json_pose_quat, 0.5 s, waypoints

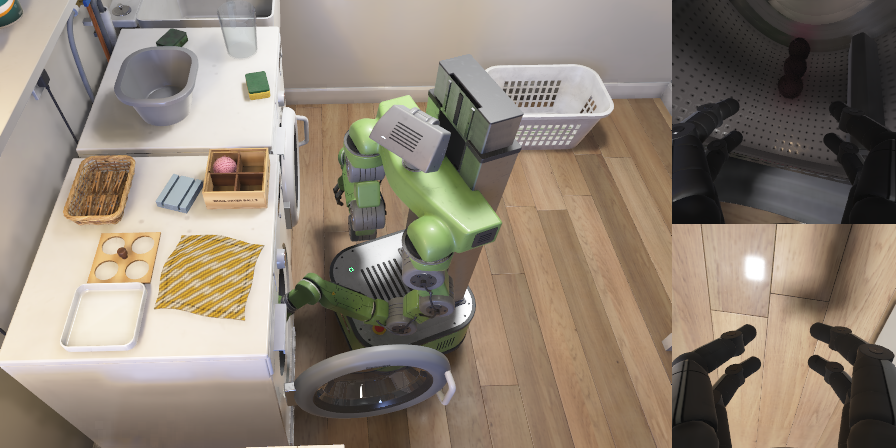R 9 -482 209, 0 -3 -100, 99 -17 0, 50, tips 18 -33 146, 18 33 147, -18 33 147, -18 -33 146. L 545 34 377, 75 -10 -65, -14 -99 0, 85, tips 18 51 147, 18 -51 147, -18 -52 147, -18 51 147. Base. Camera 584 843 1914, -22 -57 -79, -93 36 0
{"right": {"position": [0.009, -0.482, 0.209], "rotation": [0.010, 0.765, 0.644, -0.012], "gripper": 0.050, "thumb": [0.018, -0.033, 0.146], "index": [0.018, 0.033, 0.147], "middle": [-0.018, 0.033, 0.147], "ring": [-0.018, -0.033, 0.146]}, "left": {"position": [0.545, 0.034, 0.377], "rotation": [0.028, 0.906, -0.065, 0.417], "gripper": 0.085, "thumb": [0.018, 0.051, 0.147], "index": [0.018, -0.051, 0.147], "middle": [-0.018, -0.052, 0.147], "ring": [-0.018, 0.051, 0.147]}, "base": [0.000, 0.000, 0.000]}

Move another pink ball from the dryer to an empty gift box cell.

{"right": {"rotation": [0.010, 0.765, 0.644, -0.011], "gripper": 0.051, "thumb": [0.018, -0.034, 0.146], "ring": [-0.018, -0.034, 0.147]}, "left": {"position": [0.676, 0.006, 0.308], "rotation": [0.070, 0.885, -0.149, 0.435], "gripper": 0.086, "middle": [-0.018, -0.051, 0.147]}}
